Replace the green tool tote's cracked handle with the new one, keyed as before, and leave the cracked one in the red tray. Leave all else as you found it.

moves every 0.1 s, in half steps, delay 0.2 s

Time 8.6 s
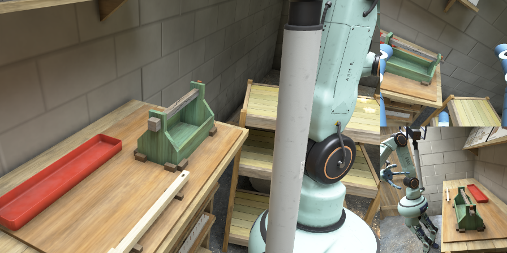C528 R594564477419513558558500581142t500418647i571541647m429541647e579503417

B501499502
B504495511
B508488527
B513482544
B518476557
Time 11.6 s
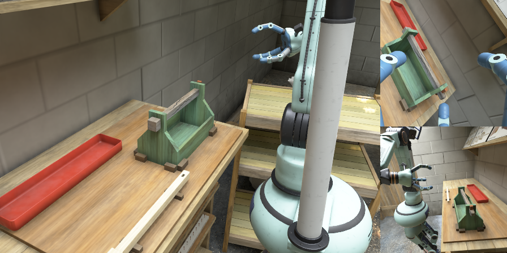C528 R559569519404526491483468593102t500437647i550529647m450529647e582506460

R459516549537458487500t500509500i490494500m510494500
R458518548537456487500t500509500i490494500m510494500
R458518548537456487500t500509500i490494500m510494500
R455518548537458489500t500512500i490494500m510494500
R454518550537456489500t500512500i489494500m511494500
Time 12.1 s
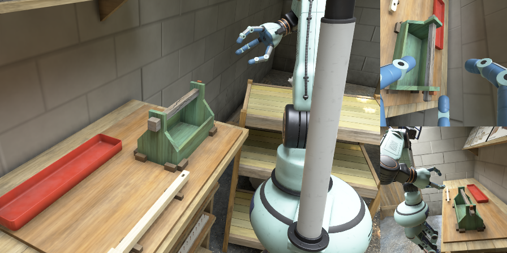C528 R548574531418546465443446562070t500450646i534520647m466520647e580511473

R454518550536454491500t500512500i490494500m510494500
R454518550535456492500t500512500i495498500m505497500
R452520551535454495500t500512500i496498500m504498500
R450520552535452495500t500502500i496498499m504498499
R450520552534452497500t500507497i486492494m514492494
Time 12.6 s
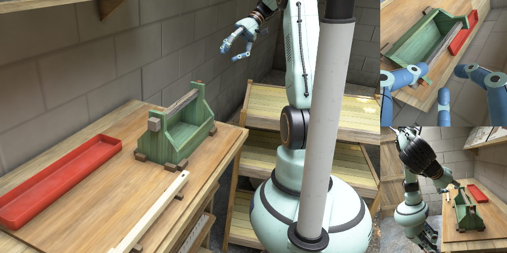C528 R537580544441566454422439512038t500469647i522513647m479512647e573518486

R450522552533452498500t500503499i497498499m503498499
R451526550533450498500t500511497i490494495m510494495
R455530546531452500500t500501502i507504503m493504503
R459536534531452500500t500500501i501501501m499501501
R467540522531452497500t500497502i508504503m492504503
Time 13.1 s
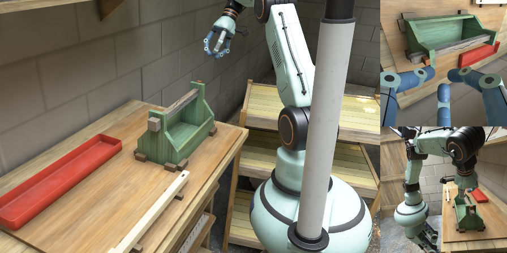C528 R524586558465582455428446457015t500480644i511507643m489507643e563531500

R475544511530454499500
R482544503526460500500
R490536497520470498500
R497526495513482497500
R500512497507492501500
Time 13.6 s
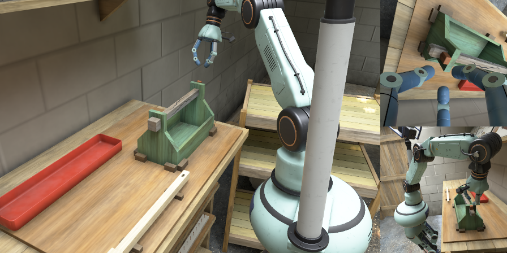C528 R517598563483592466454462420028t500477647i519511646m481511646e554535501

hold
R500500500500500500500
hold
R498502499
R497514495
